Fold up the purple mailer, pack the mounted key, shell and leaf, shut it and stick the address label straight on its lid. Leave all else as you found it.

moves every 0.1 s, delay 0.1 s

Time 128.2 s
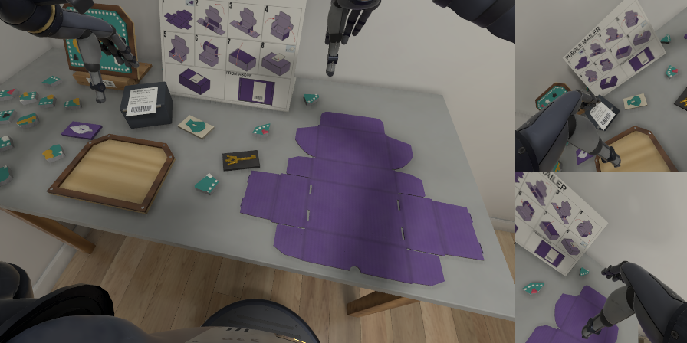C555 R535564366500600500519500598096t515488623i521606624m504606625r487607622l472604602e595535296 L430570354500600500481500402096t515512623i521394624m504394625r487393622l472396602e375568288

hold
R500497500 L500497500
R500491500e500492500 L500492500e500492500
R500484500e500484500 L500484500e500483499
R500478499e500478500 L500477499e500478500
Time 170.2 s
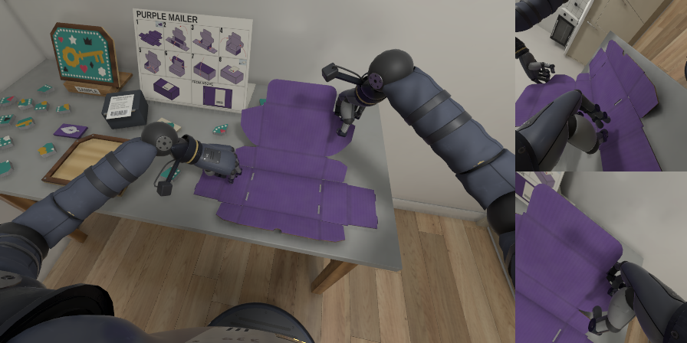C555 R552616368487598483511519598030t516516607i516578607m506544574r490540566l478539560e600584287 L476640344513596524401511511005t511470622i525449626m506450626r490460566l479461559e393606282

R500500500 L471519515490499498500t502498501
L484523508t502498501
L495523502t501497501
L500515499t501497501
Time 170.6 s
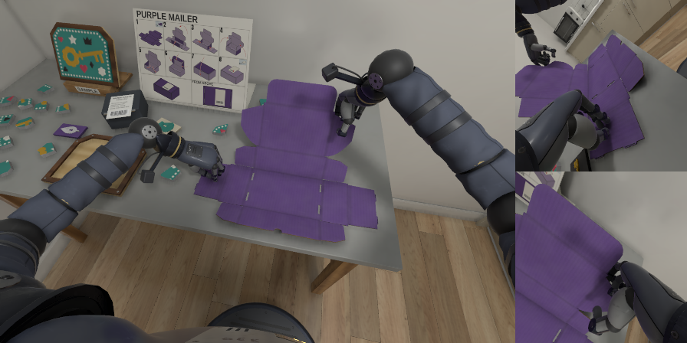C555 R552616368487598483511519598030t516516607i516578607m506544574r490540566l478539560e600584287 L466648349516598513401515508002t513467623i524449626m506450626r490460566l479461559e392605283

Ri500500501 L501513498499500501500t501498501
Lt502497501
Lt503496501
R501502502 L504512499
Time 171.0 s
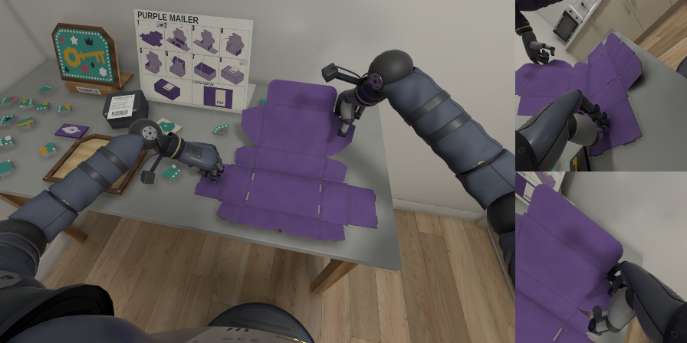C555 R552616368487598483511518598030t516516607i516578608m506544574r490540566l478539560e600584288 L465648350514598514401513508000t513463624i524449626m506450626r490460566l479461559e392605284

Lt502495501
R501501502 Lt503493498i499503498m500503498
R501501503 Lt505483493i497509496m499509495r500500498l500500498
L500512499t506478489i496512494m499514492r500500497
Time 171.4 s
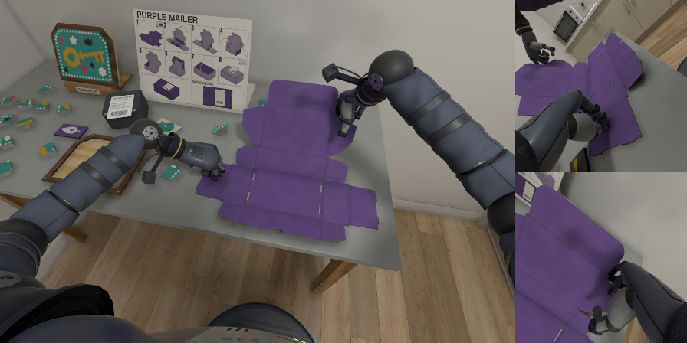C555 R552616368487598483511519598030t516516607i516578608m506544574r490540566l478539560e600584288 L466648350515598514401514508000t512458624i524450625m506448626r490460566l479461559e392605284

R499500502 Lt507467482i495516492m498518489l501500497
Lt507469483r500500497
L498511500r500500497l501499498
R498497490499501500500 Lt506473484l501499498
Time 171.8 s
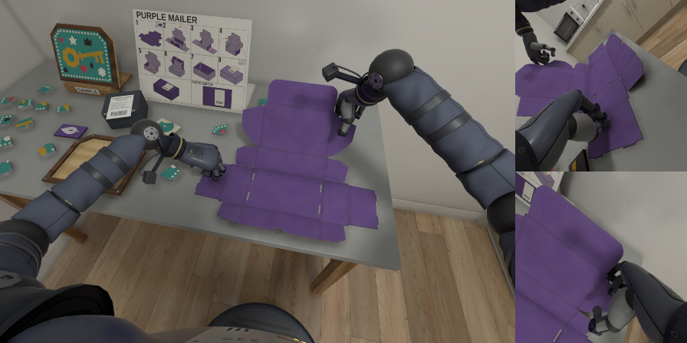C555 R552616368487598483511519598030t516516607i516578608m506544574r490540566l478539560e599584288 L467648350516598513401515508000t514453622i523453624m506450625r490460562l479461556e392606284

R496489470499504500500 Lr500500497l500500498
R494484456497503500500 Lt505473484l500500498
R491485452494499501500i500499499 Lr500499497l500500498
R490490452491496501500 Ll500499498
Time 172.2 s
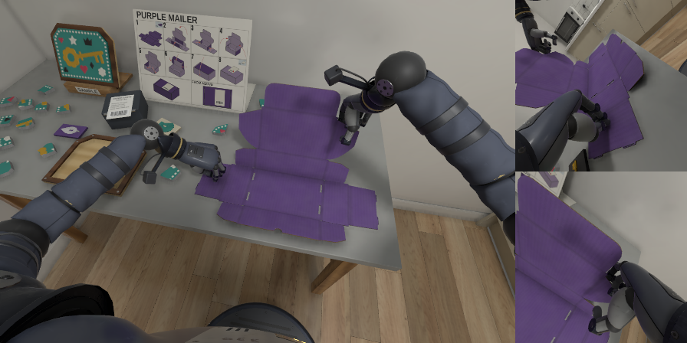C555 R550611354486597481515521597030t516516607i516579608m506544574r490540566l478539560e604585284 L467648350516598513401515508000t514453622i524453624m506450625r490460559l479460554e392606284

R489495451489495501500 Lt505476487i496512494m498515491r500499497l500499498
R489501450489494501500 Lt504484491i497508496m498510494l500499498
R489507451489493501500i500499500e511500488 Lt503492496i500504499m498506497r500499497l500499498
R490516453490493501500i500498500e514497486 Lt503501499i503500501m500502499l500499498
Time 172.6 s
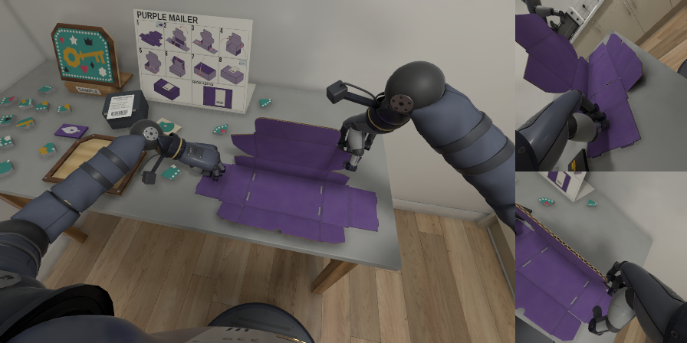C555 R546609331487593467507534594030t516516607i516578607m506544574r490540566l478539560e609586279 L467648350516598513401515508000t513453621i522452624m503450625r490459556l478459551e392606284

R491523455493494500500e513504483 Lt503506501i502497502m503499501r499499499
R492525461496494500500 Lt502504500r499499502l500500501
R494522473498495500500 Lr500500503l501501503
R495520481499497500500 Lr500500504l501501504
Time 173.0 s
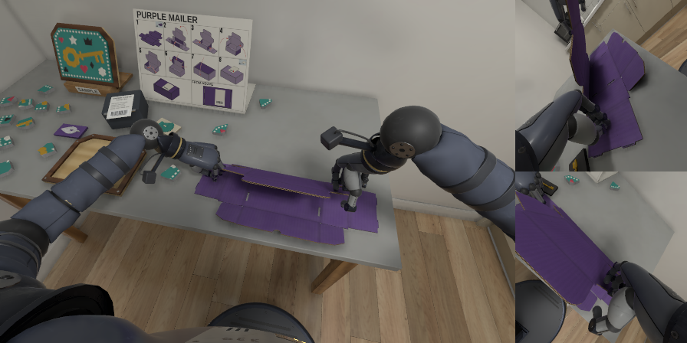C555 R543618312490590458498542591029t516516607i516577607m506544574r490540566l478539560e614588271 L466648350516598513401515508000t514457621i524453625m505450626r490458556l478458551e392606284

R496520485500498500500 Lt501502500i502497501l501501503
R497516489 Lr500500502
R498508495
Ri500500501
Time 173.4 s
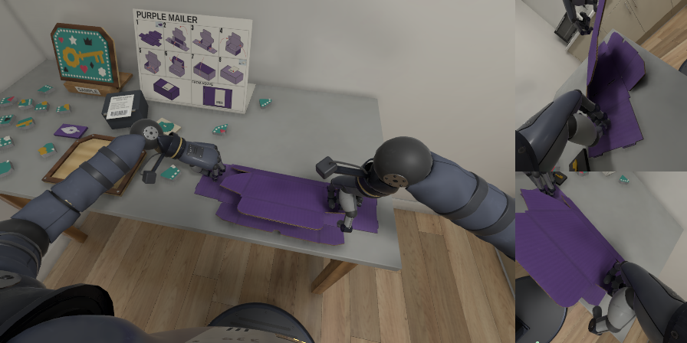C555 R541625306491590458496542591029t516516607i516577607m506544574r490540566l478539560e615592266 L467648350516598513401515508000t514458621i524453624m505450626r490458559l479459554e392605284

Lr500500501l500500501
R501492509499501500500
R504477523499503500500i500501500
R505468535500504500500
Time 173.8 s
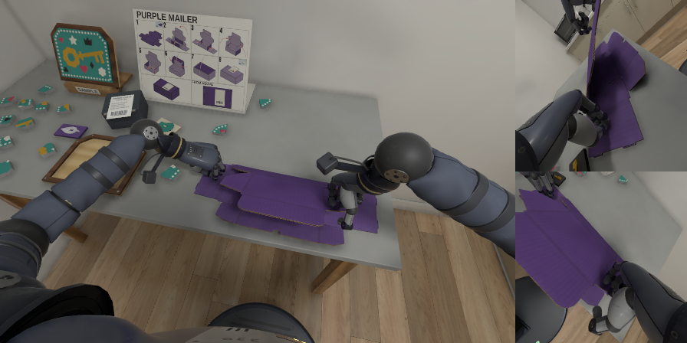C555 R542622308491590458497542591029t516516607i516577608m506544574r490540566l478539560e615591267 L466648350516598514401515508000t514458621i524453624m505450626r490458560l478459555e392606284

R506469541501505500500 Lm500501499
R507475545504506500500
R508482547507506499500
R509489549509506499500
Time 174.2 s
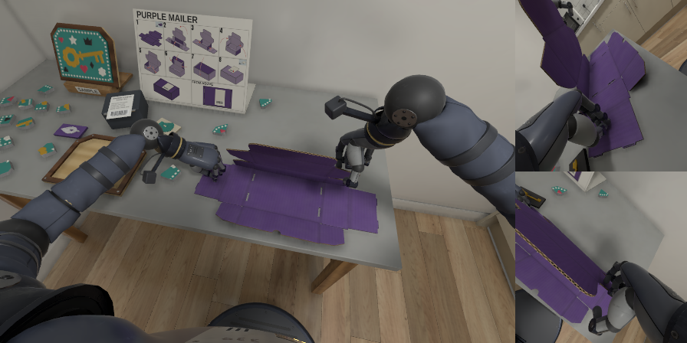C555 R545610327487592462504539592030t516516607i516578607m506544574r490540566l478539560e612585276 L467648350516598513401515508000t514458621i524453624m505450625r490458561l478459555e392605284

R509496550510506499500
R509504550510506499500
R508510549510505499500
R506510538508504498500e493499507
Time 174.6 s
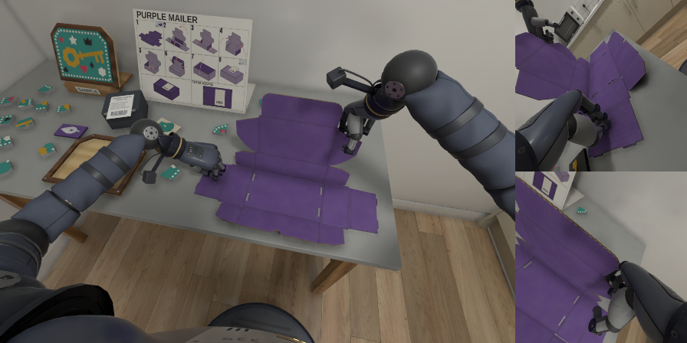C555 R549609349486596476513526596030t516516607i516578607m506544574r490540566l478539560e608583282 L467648350516598514401515508000t514458621i524453624m505450625r490458561l478459555e392605284

R503506518 Lm501501500
hold
R499501501
R499501501
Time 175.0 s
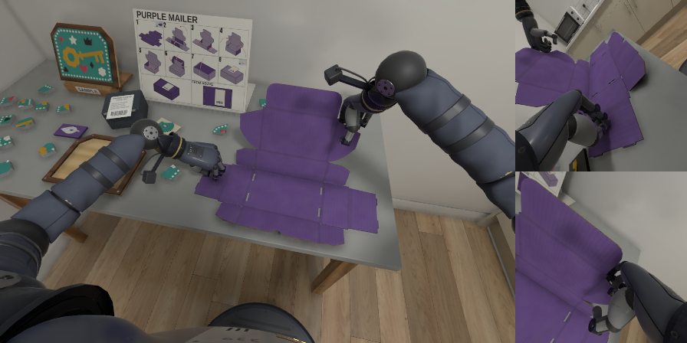C555 R551611356487597481516521597030t516516607i516578607m506544574r490540566l478539560e606582284 L467648350516598513401515508000t514458621i524453624m506450626r490458561l478459555e392605284

R499491500 L501501495
R500474498501502500500 L506481490
R497469486502502500500 L520469489501501500500t501500501
R491480467503502499500 L536472490503502500500i499500500m500502499
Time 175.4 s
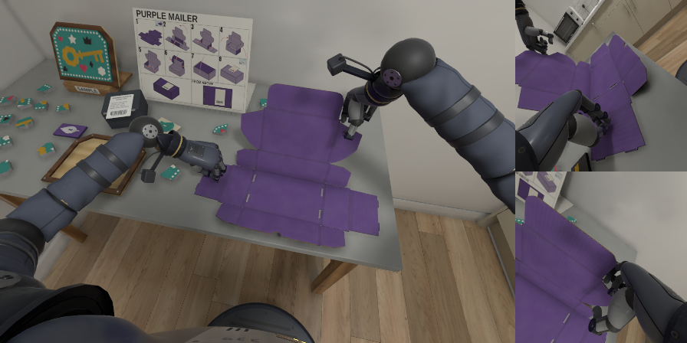C555 R551604354486598483518519597030t516516607i516578607m506544574r490540566l478539560e606580283 L469643347515598513401514508000t515459621i526450625m506450626r490458561l478459555e392604283

R485497456506501497500 L547483491503502500500t500499500
R480512456509501495500 L550490494503502500500i499501500
R477523459512502493500 L550494495503502499500
R476527461513502492500 L550497495503502499500
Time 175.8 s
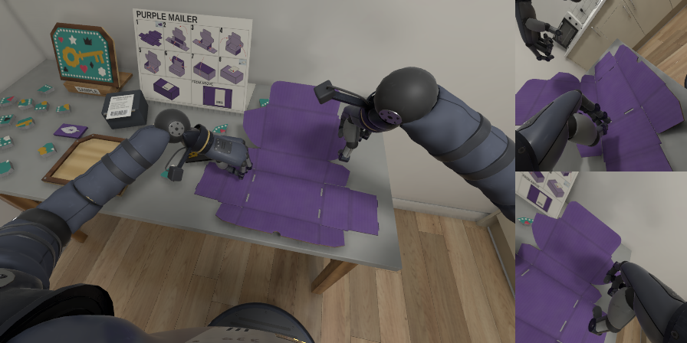C555 R544604337492600495521507598030t516516607i516578607m506544574r490540566l478539560e609583280 L489636344515597517402513512000t515458622i525450626m506450625r490458561l478459555e399607290

R475529462514502492500e490520497 L546508496502502500500
R474530464515502493500 L538524498i499502499
R473531468515501494500 L525526499501501499500t499499500
R470531471516501495500 L510514499
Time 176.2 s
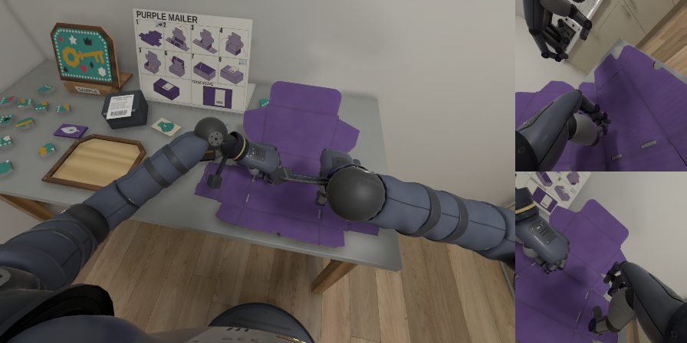C555 R533617321503598518523482596030t516516607i516578607m506544574r490540566l478539560e605592278 L507642343516597518402513515000t515459622i524451625m506451625r490458561l478459555e413612295

R469533473516501495500 L501503500
R471536475515500496500e469526498 Lt500498500
R477539478512499497500e476530486
R485543481507500498500e486537467
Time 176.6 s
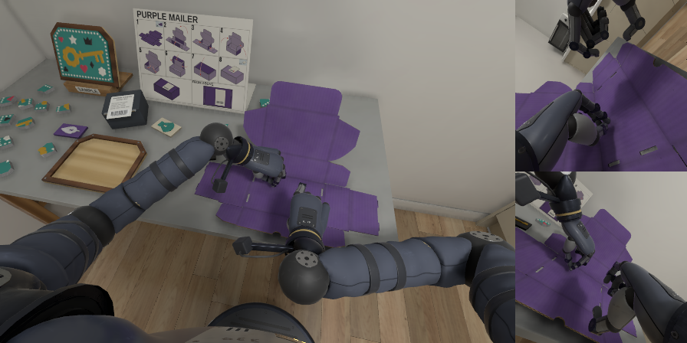C555 R520635310510591541521458588030t516516607i516578607m506544574r490540566l478539560e590609275 L509644343517597519402514515000t515458622i524450625m506450625r490458561l478459555e416614294

R493535486503500499500e494529466
R498517493
hold
hold
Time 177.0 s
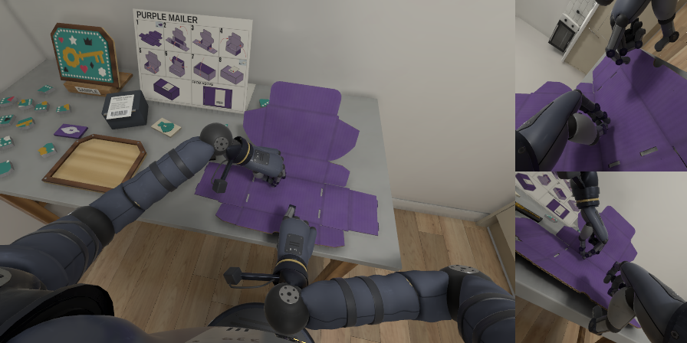C555 R518644306511589544521455587030t516516607i516578607m506544574r490540566l478539560e588616267 L509644343517597519402514515000t515458622i524450625m506450626r490458561l478459555e416614294

hold
hold
R500499500
R500498499
